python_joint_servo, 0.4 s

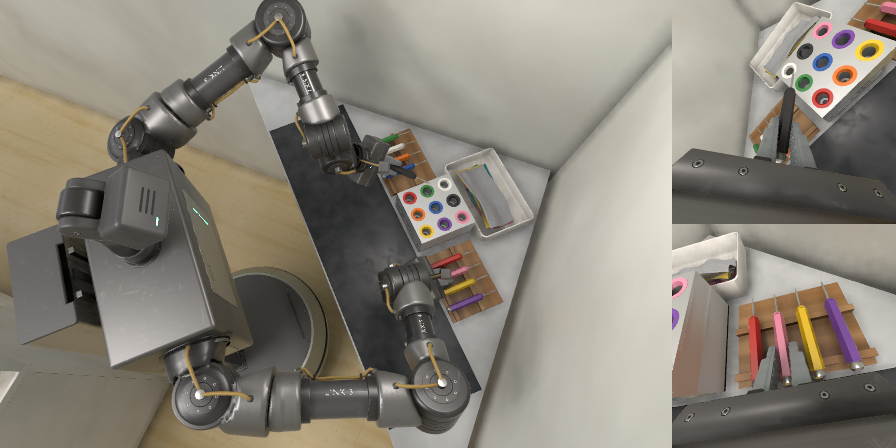R joints 86 26 -110 108 -59 -54 164, 611 -175 839, 71 -1 -70, 0 -100 1, 16. L joints 107 16 -113 118 -71 -38 128, 587 107 964, 70 -7 -71, -65 -47 -60, 16. Torso joints 693. Base. Camera 308 -351 1969, 8 35 -93, 93 -37 -6
right.servo_j([1.505, 0.459, -1.924, 1.882, -1.035, -0.945, 2.868])
right.gripper.move(0.016)
left.servo_j([1.872, 0.273, -1.966, 2.059, -1.236, -0.662, 2.233])
left.gripper.move(0.016)
torso.move(0.693)
base.move(0.000, 0.000, 0.000)

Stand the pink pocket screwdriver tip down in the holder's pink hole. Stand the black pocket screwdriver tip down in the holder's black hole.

right.servo_j([1.505, 0.460, -1.925, 1.882, -1.034, -0.946, 2.866])
right.gripper.move(0.010)
left.servo_j([1.907, 0.280, -1.953, 2.059, -1.208, -0.623, 1.906])
left.gripper.move(0.010)
